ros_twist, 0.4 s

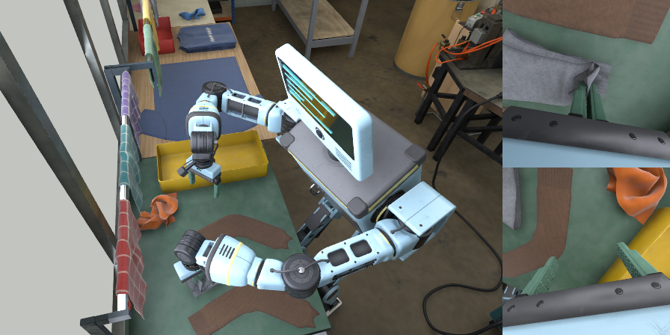R 431 -288 145, 9 4 -100, 40 -91 0, 98. L 593 -54 32, 0 0 -100, 100 -3 0, 4. Base. Camera 714 411 1086, -38 -55 -75, -83 55 2

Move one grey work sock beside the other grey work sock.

right_twist: {linear: {x: 0.000, y: 0.000, z: 0.000}, angular: {x: 0.00, y: 0.00, z: 0.00}}
right_gripper: {position: 0.098}
left_twist: {linear: {x: 0.008, y: -0.002, z: 0.002}, angular: {x: 0.00, y: 0.00, z: 0.00}}
left_gripper: {position: 0.031}
cmd_vel: {linear: {x: 0.000, y: 0.000}, angular: {z: 0.000}}
